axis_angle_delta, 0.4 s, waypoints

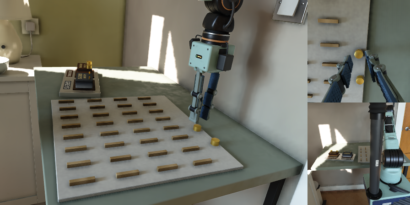R 634 -137 59, -1 1 -100, 99 16 0, 31. Base. Camera 195 -588 319, 50 78 -37, 86 -50 11

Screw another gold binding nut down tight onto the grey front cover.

position: 0.0 0.1 -2.3; rotation: -0.16 -0.30 0.94 0.6
